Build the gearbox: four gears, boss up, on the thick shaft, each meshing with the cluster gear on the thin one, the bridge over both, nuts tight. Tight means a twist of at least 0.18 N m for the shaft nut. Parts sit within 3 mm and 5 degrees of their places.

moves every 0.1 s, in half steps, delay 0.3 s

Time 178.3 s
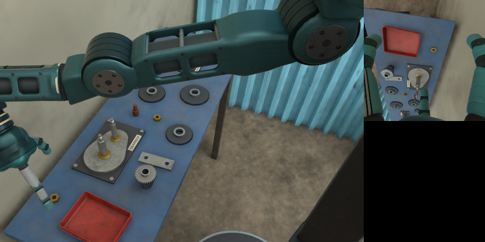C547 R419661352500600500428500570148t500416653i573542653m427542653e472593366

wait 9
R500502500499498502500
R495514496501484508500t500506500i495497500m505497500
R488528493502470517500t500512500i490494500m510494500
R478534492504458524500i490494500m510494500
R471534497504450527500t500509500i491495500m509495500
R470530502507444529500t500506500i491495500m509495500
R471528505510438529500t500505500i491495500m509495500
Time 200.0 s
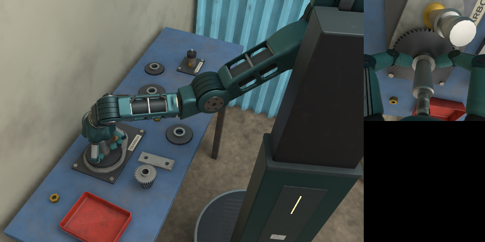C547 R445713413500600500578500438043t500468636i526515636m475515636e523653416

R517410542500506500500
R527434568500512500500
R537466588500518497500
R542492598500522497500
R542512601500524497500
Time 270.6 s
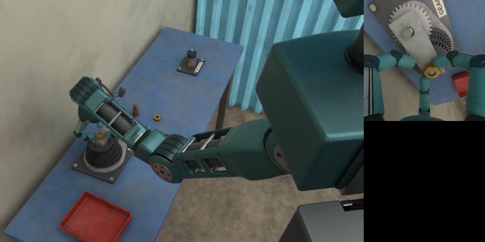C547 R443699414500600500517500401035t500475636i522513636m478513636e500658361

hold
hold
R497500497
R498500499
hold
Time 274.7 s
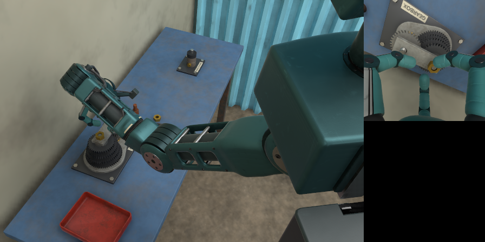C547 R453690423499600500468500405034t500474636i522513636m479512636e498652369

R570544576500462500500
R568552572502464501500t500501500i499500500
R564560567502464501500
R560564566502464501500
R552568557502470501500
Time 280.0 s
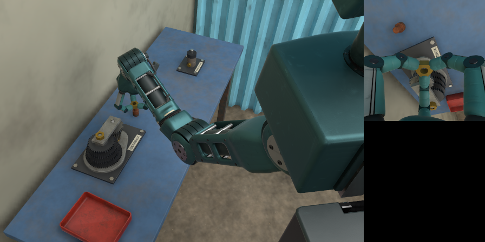C547 R464693440499600500524500403019t500482635i515509635m485509635e509656375

R459494467
R481496485
hold
hold
hold
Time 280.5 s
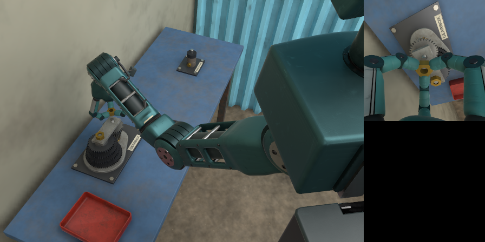C547 R451690430500600500524500403019t500482635i515509635m485509635e502654371

hold
R500510500
R500520500
R500526500
R500524500
R500520500
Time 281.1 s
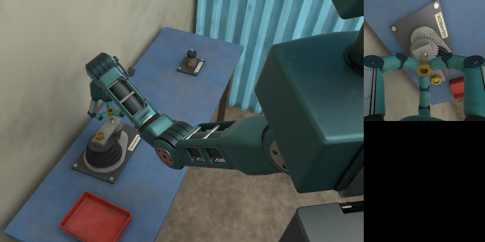C547 R451692430500600500524500403019t500482635i515509635m485509635e502654371

R500516500
R500512500
R502510501502502501500
R500508500502514501500
R500504500500530500500
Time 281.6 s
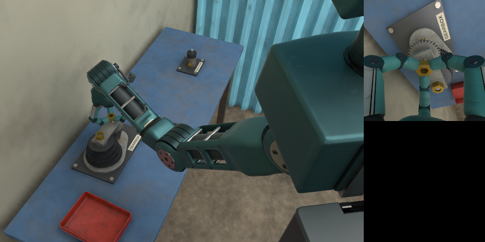C547 R451697430500600500524500403019t500482635i515509635m485509635e503655370

R500504500498538499500
R500502500501538498500
R500502500501524498500
R500502500500510500500
hold
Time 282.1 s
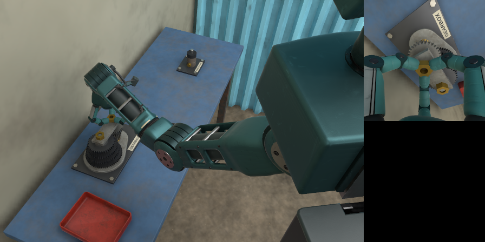C547 R451698430499600500504500400019t500482635i515509635m485509635e501653370

hold
R500504500t500503498i494496496m506496496
R500506500t500499500i499500500m501500500
Ri501500500m499500500
R500506500t500498500i501501500m498501500
R500506500t500498500i502501500m498501500
R503502497t500497500i502501500m498501500
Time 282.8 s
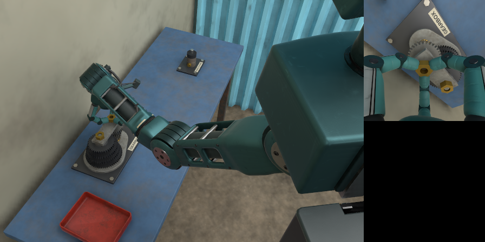C547 R451698430499600501496501400020t500481635i516509635m484509635e500653370

R523500485i503502500m498501500
R538498479m498501500
R515500517
R475498560
R446498529m500500501
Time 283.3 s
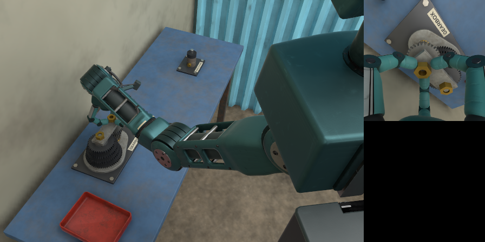C547 R453699428499600501496501400029t500476636i519511635m480511636e503657368

R447502467i500500501m504498499
R497502443m502499499
R553498469t500500501i495497499
R551500523
R502502561t500505498
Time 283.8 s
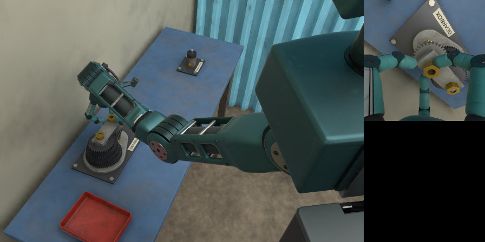C547 R447699429500600500497500400032t500477635i523513637m480512636e499652369

R455496533t500502499i501500500
R446500472
R491504441
R550500463i495497498
R555500518t500499500
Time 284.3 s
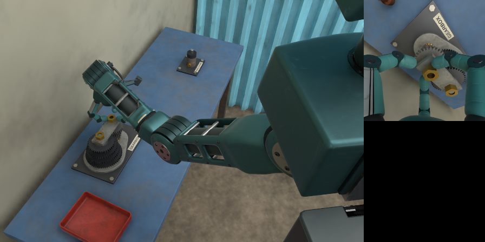C547 R450698433500600500496500400032t500477636i522513637m479512636e498650372

R509504559t500505498i499499500
R460496537t500502499
R445500476t500501500m504498499
R484504443
R544500458
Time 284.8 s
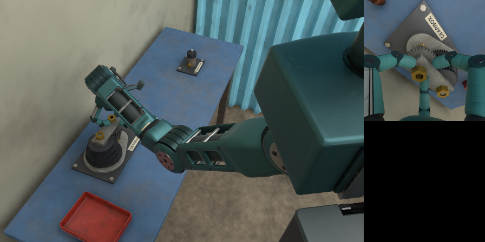C547 R452698433499600500497500400033t500476636i520512636m476514637e499650373

R557500515
R516504559
R462498538t500503499
R443500478
R484504443t500499500
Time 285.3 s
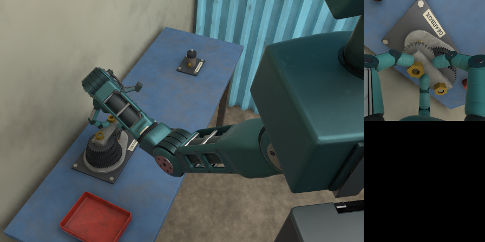C547 R454699429499600500497500400032t500476637i520512637m478513637e501653371

R545500459t500499500
R557500515
R515504561t500506498
R462498538
R445500476t500501500
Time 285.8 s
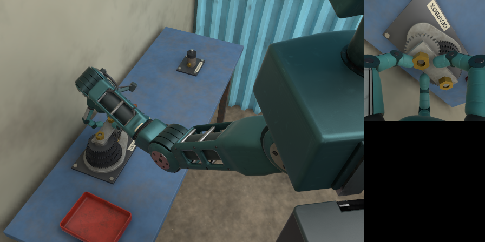C547 R453699427500600501497501400034t500471638i521512637m480512636e503656369

R484504443
R545500459
R557500515
R516504559
R463498540t500503499
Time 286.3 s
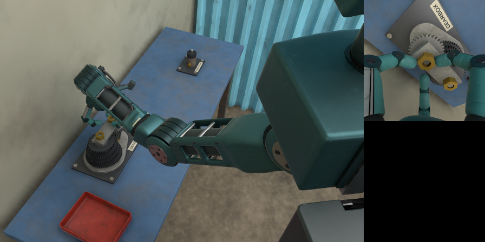C547 R448698427499600501497501400032t500474637i521512637m480512636e501655368

R443500478t500501500
R484504443
R545498459
R557500515t500499500
R516504559t500505497
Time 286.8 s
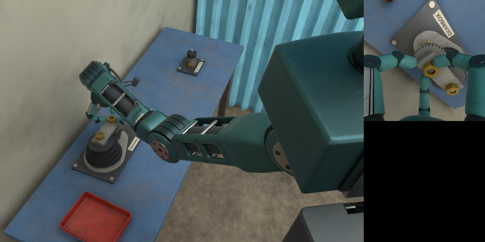C547 R447699429500600500497500400033t500477636i523514637m480512637e498652369

R463498540t500503499m499500500
R443498478t500501500
R484504443m503499499
R547500461
R557500515m501500500
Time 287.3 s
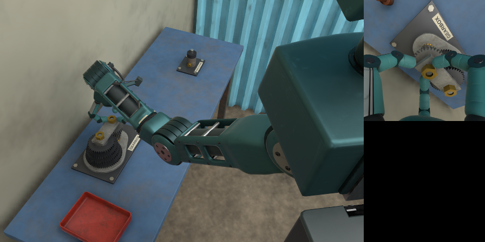C547 R450698433500600500496500400033t500476636i522513637m478513637e498650372

R516504559t500504497i501501500m499501500
R463498540m498501500
R443500478
R481504444t500499500
R547498461
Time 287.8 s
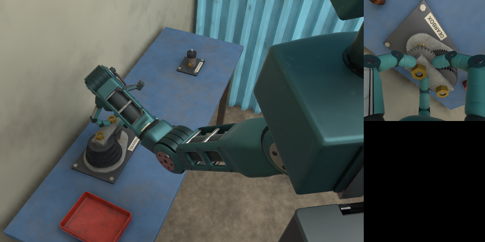C547 R452698433499600500497500400035t500476636i521512637m475514638e499650373

R560498515
R517502562t500505498
R478498549
R483500496
R492504465m504498498
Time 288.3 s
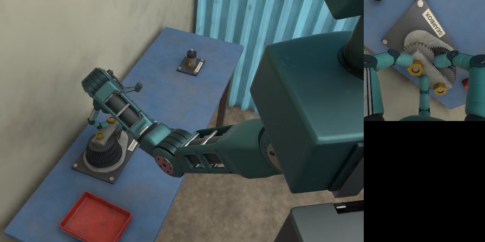C547 R454699429499600500497500400037t500473637i522513637m476514637e502653371

R497498475m502499499
R502496491500500500500
hold
Rm499500500
hold
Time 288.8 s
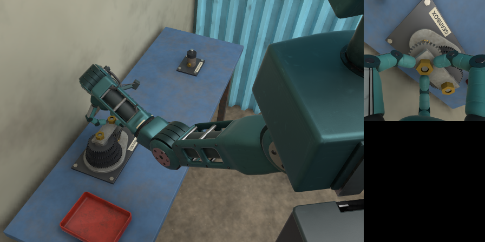C547 R451698429500600501496501400034t500475636i522513637m478512636e500653370

Rt500499500
R500500500
R500500500
hold
hold
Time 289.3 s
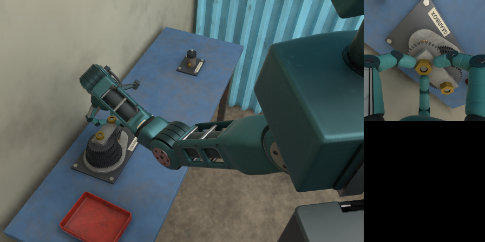C547 R451699430500600500496500400034t500475636i522513637m478513636e500653370

R499504502500504500500
R499504502500506500500t500503499i496498498m504498499
R500502500500506500500t500502500i498499500m502499500
Rt500505500i496498500m504498500
Ri497498501m503498501
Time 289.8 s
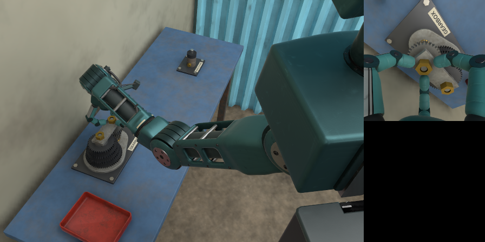C547 R450699430500600500495500400034t500474636i522513636m478513636e500652371

Ri496498501m504498501
Rt500503500i496498500m504498500
Rt500503500i496498500m504498500
Rt500499500i500500499m504497500
Rt500502498i495497497m504497497
